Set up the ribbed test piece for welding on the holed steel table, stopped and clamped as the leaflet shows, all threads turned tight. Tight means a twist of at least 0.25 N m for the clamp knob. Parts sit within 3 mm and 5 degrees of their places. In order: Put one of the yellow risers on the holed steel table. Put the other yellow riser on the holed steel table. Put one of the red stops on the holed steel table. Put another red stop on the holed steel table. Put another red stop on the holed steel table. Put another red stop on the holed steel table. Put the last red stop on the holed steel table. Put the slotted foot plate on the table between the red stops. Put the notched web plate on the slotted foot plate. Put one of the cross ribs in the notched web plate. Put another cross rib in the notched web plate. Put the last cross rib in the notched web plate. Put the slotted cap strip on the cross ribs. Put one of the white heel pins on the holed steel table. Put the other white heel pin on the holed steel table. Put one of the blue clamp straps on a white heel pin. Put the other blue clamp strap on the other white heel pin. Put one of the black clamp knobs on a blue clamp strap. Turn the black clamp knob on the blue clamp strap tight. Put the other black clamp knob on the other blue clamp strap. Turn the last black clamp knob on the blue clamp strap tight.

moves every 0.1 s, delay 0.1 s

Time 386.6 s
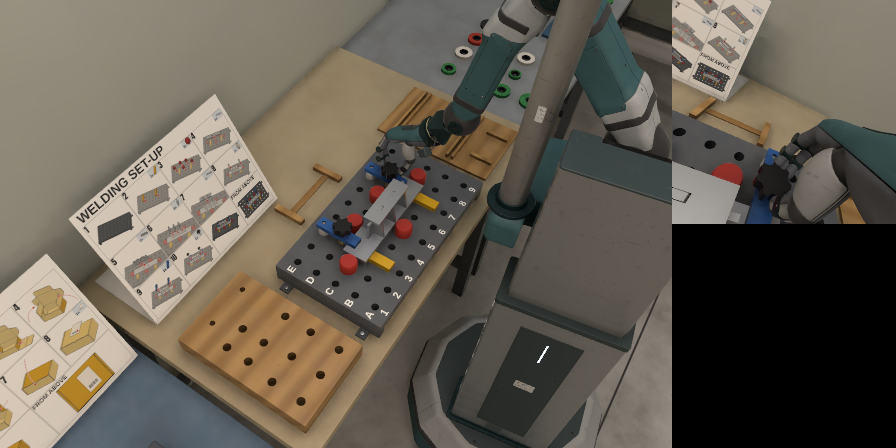C553 R532780499482597484431499572028t507528622i524572625m505569624e587646476

hold
Rt515518496i498490498m500492498
Rt505505499i499497499m500498499
Rt500499500i500501500m500501500
Rt501496500i500503500m500503500
Rt502493500i500505500m500505500
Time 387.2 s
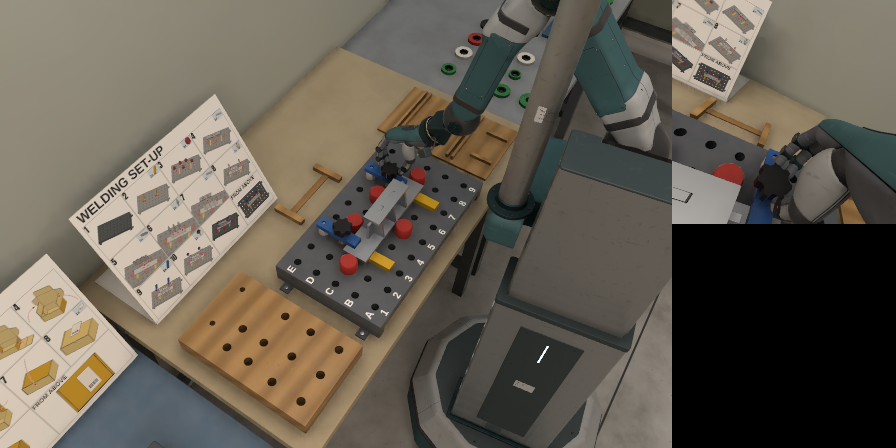C553 R532780499482597484431499573030t504527622i524574625m505570624e587646476

Rt507485501i500512500m501513500
R501500500t509484501i500508500m502513500
R501500501t508491502i500502500m501506501
Rt504498501i500498500
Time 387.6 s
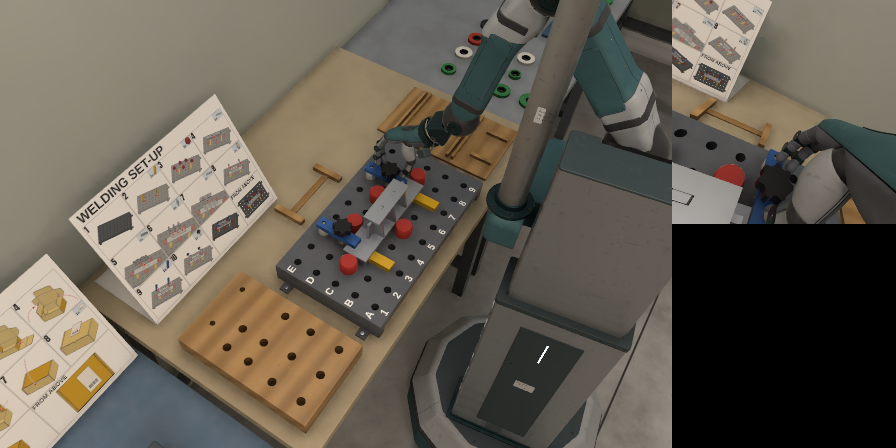C553 R532780499482597484431499573056t512512623i524584625m506583625e587646476

Rt502502501
R500496500m500499500
R500481500
R501465500t500493500i500507500m501507500
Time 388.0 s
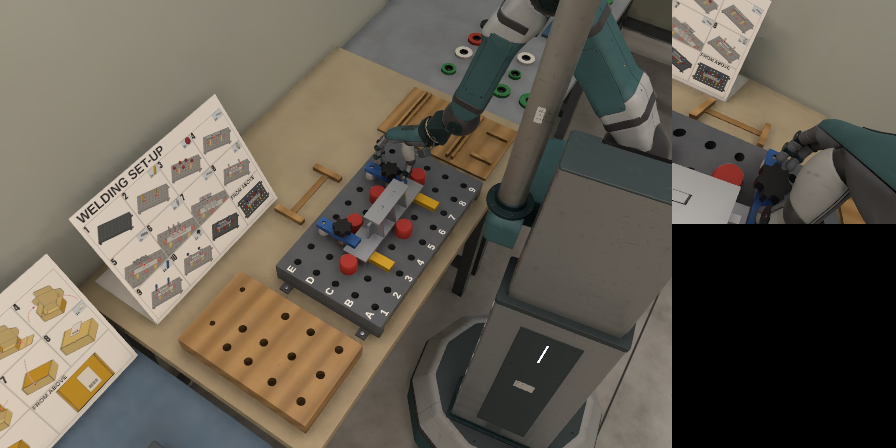C553 R532778499482597484431499573054t515512624i524581625m506582625e589644475

R505455497503496497500t500492500i500508500m501508500
R508455495505490495500
R510464493507487493500
R511475492508485493500
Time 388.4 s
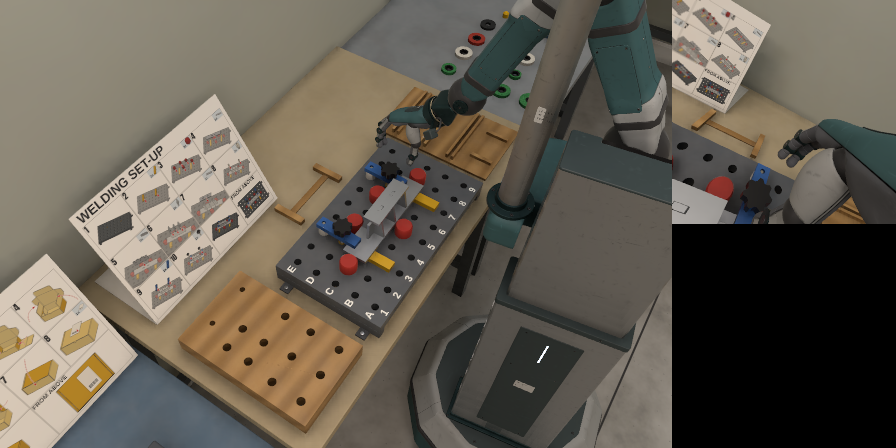C553 R533763499486598487427499568068t515506624i524589625m507589625e601635468

R510483492508485493500
R509487493508487494500
R507490494506490496500
R505493496504493497500
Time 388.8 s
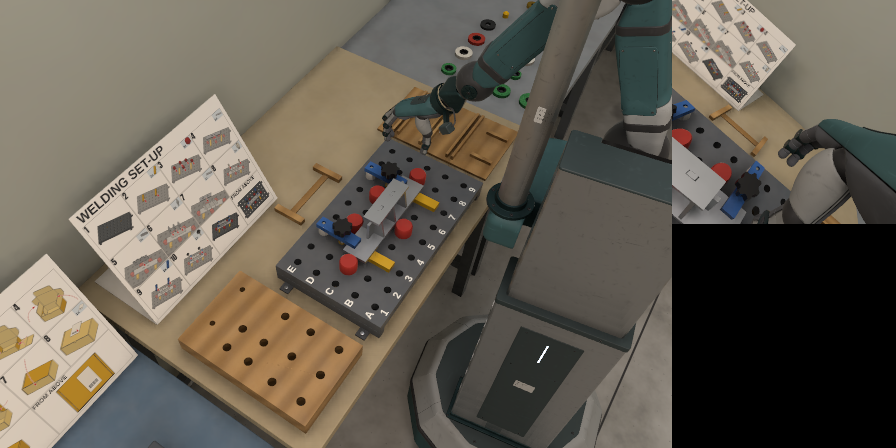C553 R539754496498600498414499551070t515505624i524589625m507589625e613630461

R503497498502496498500
hold
hold
hold
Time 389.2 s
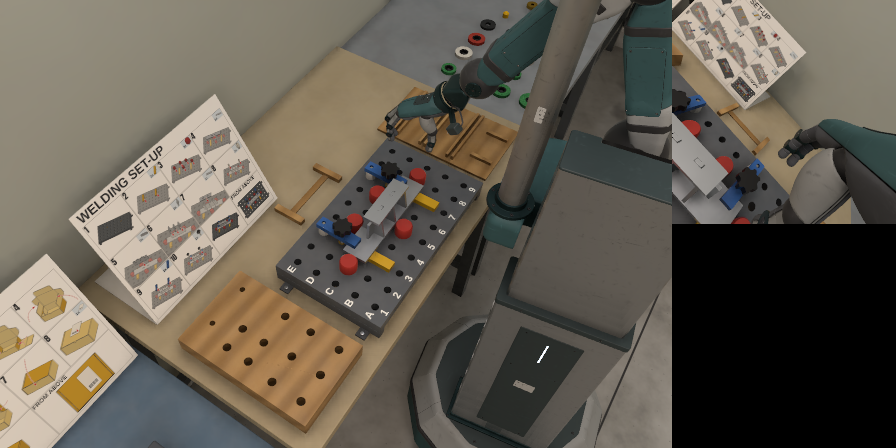C553 R540753495500600500411500546070t515505624i524589625m507589625e614630460

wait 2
R499499498
hold
R499500498
hold
